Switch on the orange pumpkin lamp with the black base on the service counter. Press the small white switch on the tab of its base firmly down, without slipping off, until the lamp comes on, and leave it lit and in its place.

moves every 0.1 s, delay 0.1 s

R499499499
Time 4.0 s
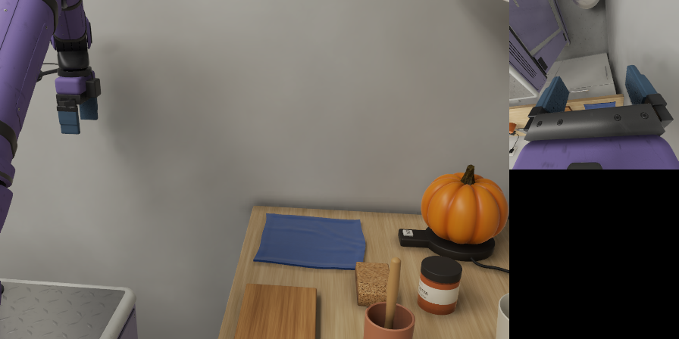C522 R409597554500600500510500600094e433509461

R504499498500499500500
R511499498500497500500
R525499496500493499500
R540500494500489499500
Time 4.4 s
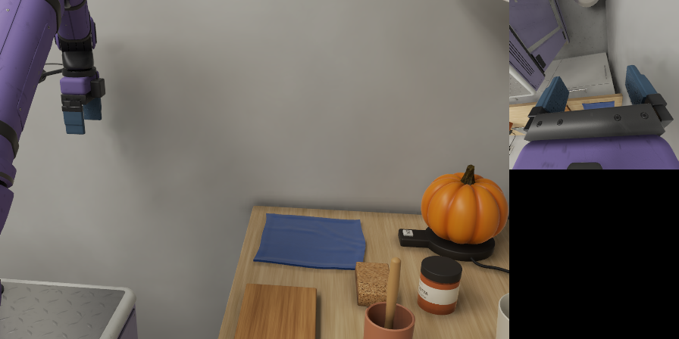C522 R413597554500600500506500600094e434509460

R550500493501487499500
R553501493501486499500
R551501493500485498500
R550501493500486498500
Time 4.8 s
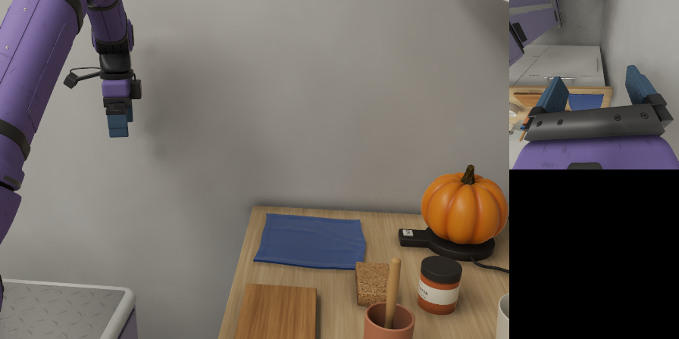C522 R438598551502600501482499598094e447508456

R550502492500486499500
R551503492500486499500e529505492
R551503493500486498500e528507492
R550504493500486498500
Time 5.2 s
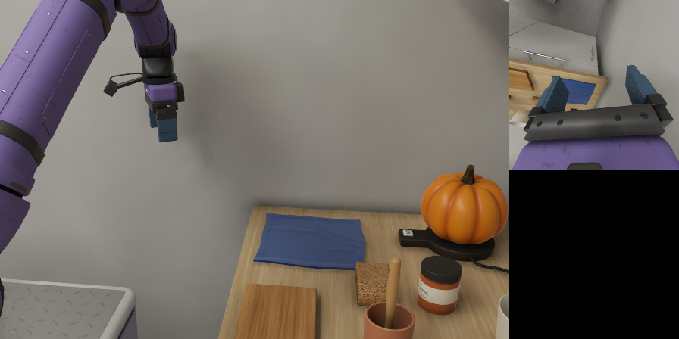C522 R461600549504600502461500592094e459510452

R550505493500487498500
R551505493500487499500
R551505493501486499500
R550506493501486498500
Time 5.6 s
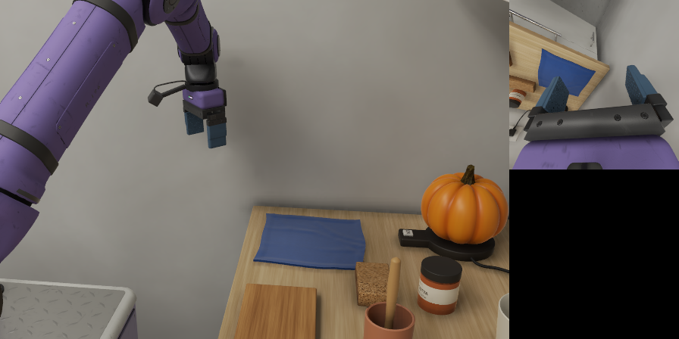C522 R482602547505600503445501584094e468513450

R550506493500486498500
R551508493500486498500
R551508493500486499500e529518493
R549509493500486499500e529520494
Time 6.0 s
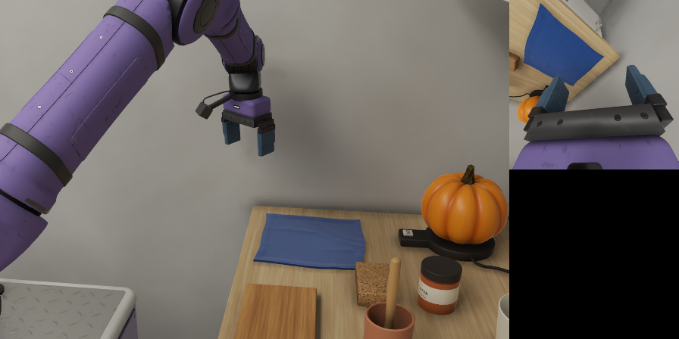C522 R504606544506600504428502570094e479518447

R550511493501486498500e527521494
R548511494501486498500
R548511493500486498500
R550514493500486498500
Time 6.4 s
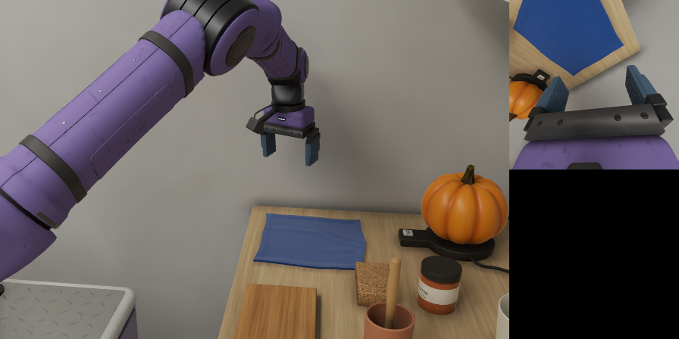C522 R530611542507600506413503550094e493530445

R549516493500486498500
R547517494501486498500
R546519494501486499500
R545521494500486499500
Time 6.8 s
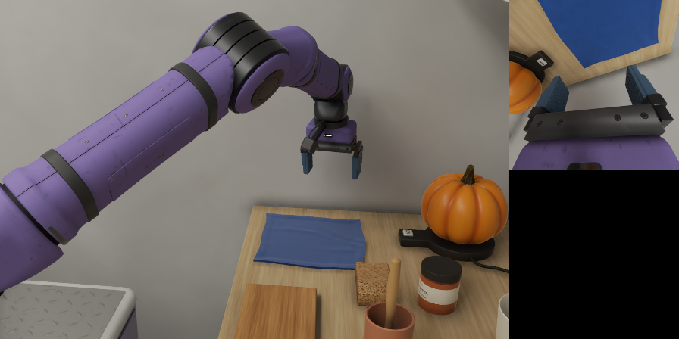C522 R549618540508599508406505532094e501540445

R540521494500488498500
R531518495501491498500
R521514496500493499500
R511508498500495499500
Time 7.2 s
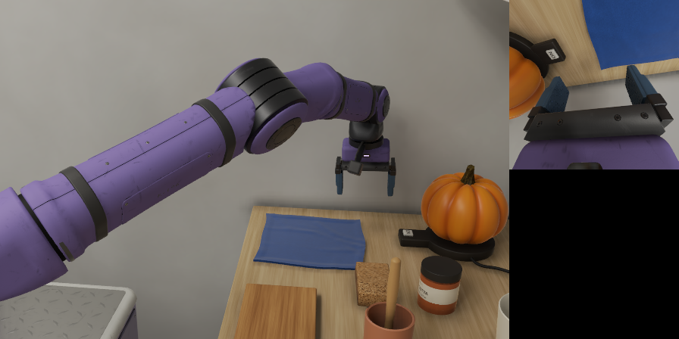C522 R566628538507599509401506515094e508558447

R505503500
hold
R499499499
hold
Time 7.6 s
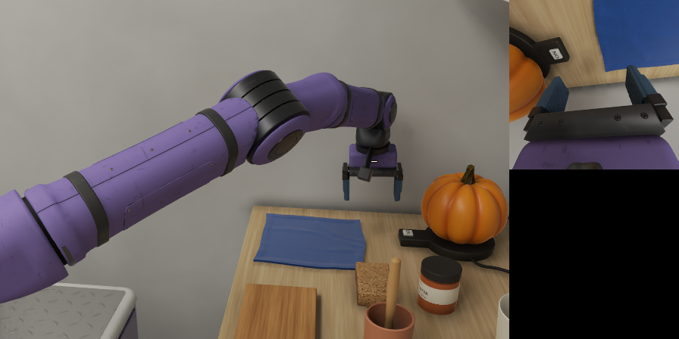C522 R568629538508599510401506513094e508560447

hold
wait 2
R497497499
hold
hold
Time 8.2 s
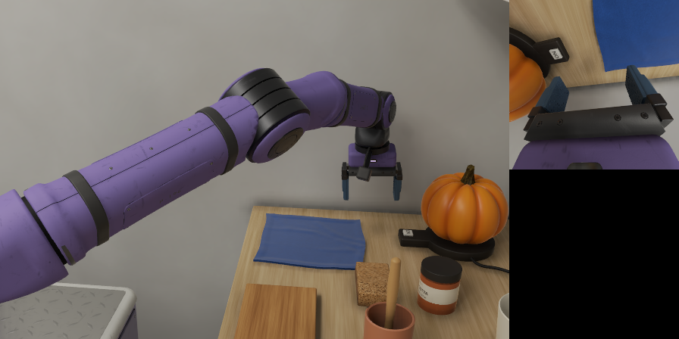C522 R567629538508599510401507513094e508559447

hold
R502501499
R505505497
R509512495
R513517493
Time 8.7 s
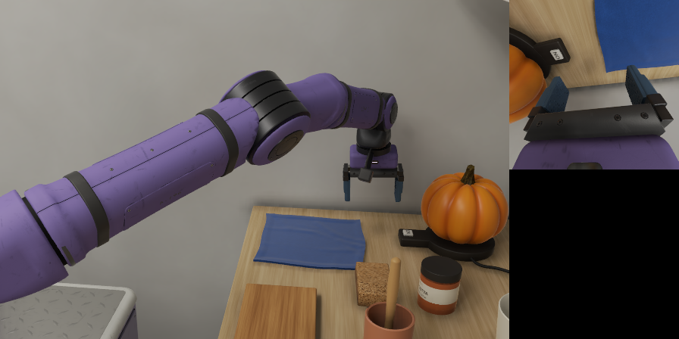C522 R569631537508599510401506513094e509562447

R511522493
R507523495
R503520497
R501515499e504512499
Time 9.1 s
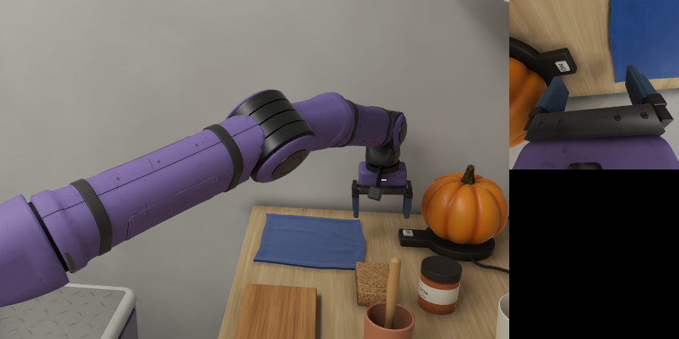C522 R574641535508599510401506513094e511569447

R500512499
R499511499
R499508500
R499507499
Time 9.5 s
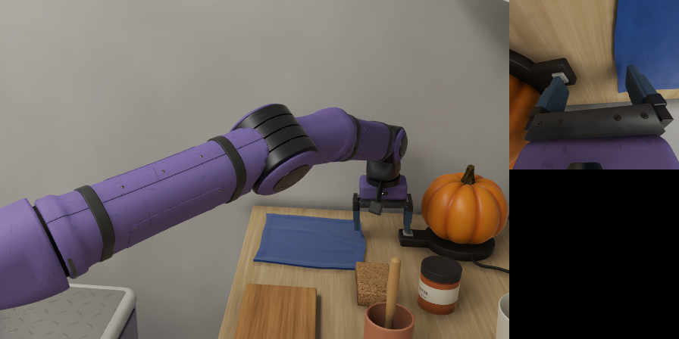C522 R574646535508599510401506513094e512572447

R499505499
R499504499
R499504499
hold
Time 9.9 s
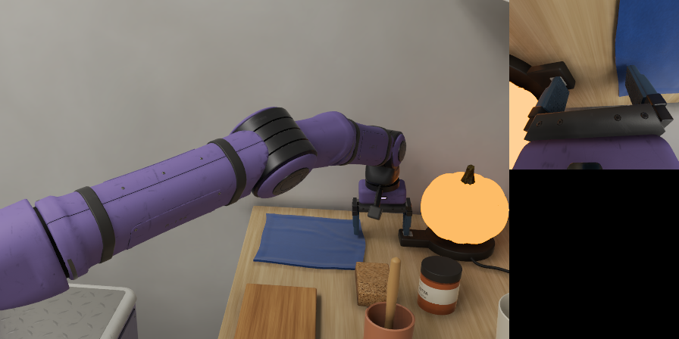C522 R574648535508599510401507513094e512573448

hold
R499497499
R498489499
R495473500
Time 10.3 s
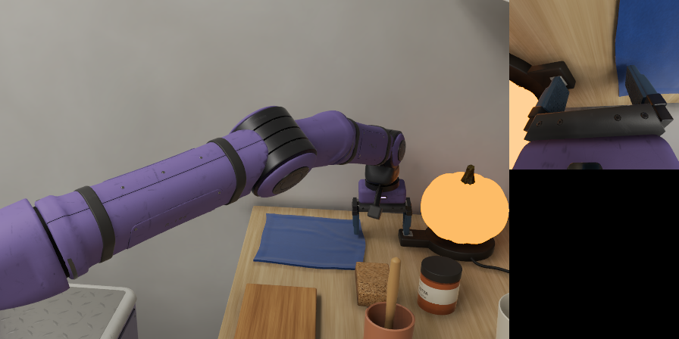C522 R574647535509599509401507513094e512573448

R492460500
R487455501
R482458502
R476461503
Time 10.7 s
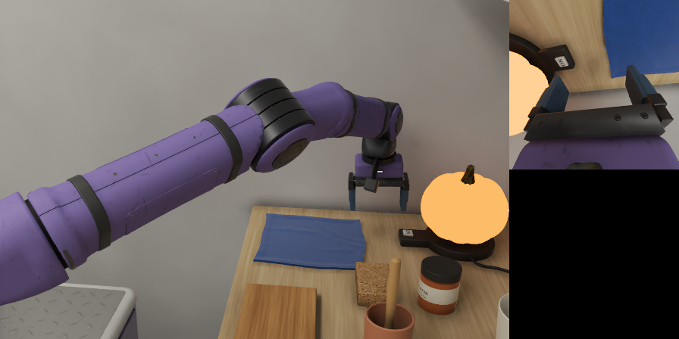C522 R570631535508599510401507513094e510562446

R473465502
R477475501
R485486501
R492494501e501497497
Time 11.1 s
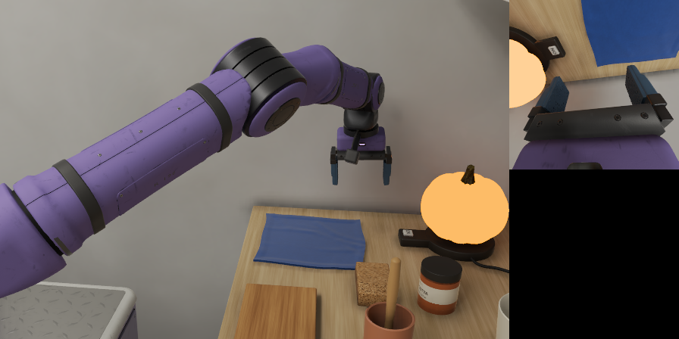C522 R560619536508599510401507513094e507548443

hold
hold
hold
R499498499
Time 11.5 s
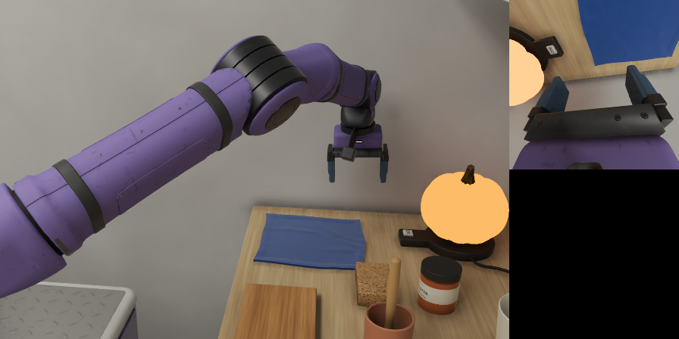C522 R559618536508599510401507513094e507547442

hold
hold
hold
hold
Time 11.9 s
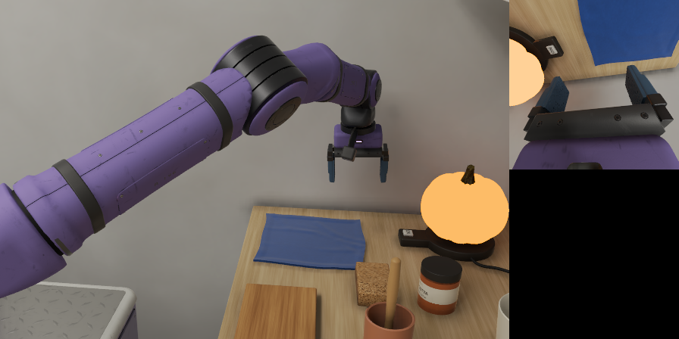C522 R559618536508599510401507513094e507547442

hold
hold
hold
hold
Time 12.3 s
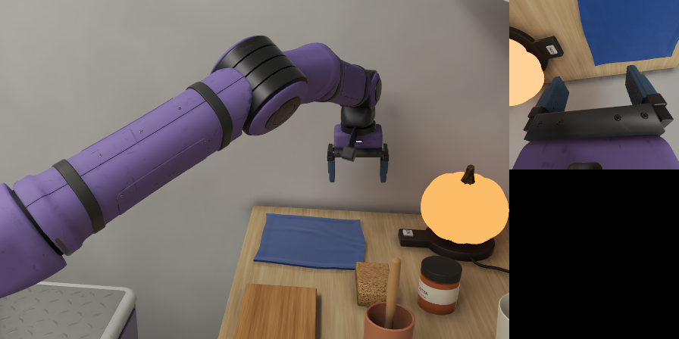C522 R559618536508599510401507513094e507547442

done
